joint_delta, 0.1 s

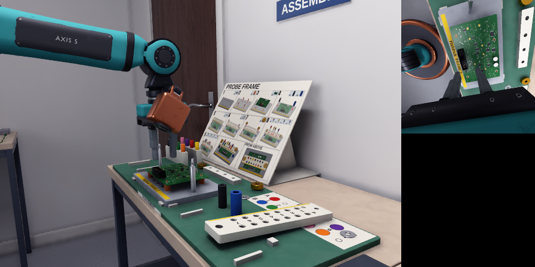R joints 8 -16 116 0 80 86, 481 -60 103, 0 0 -100, 100 -7 0, 34. Camera 178 -729 265, 51 84 -16, 85 -52 -3

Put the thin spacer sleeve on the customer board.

R575529454499518426500
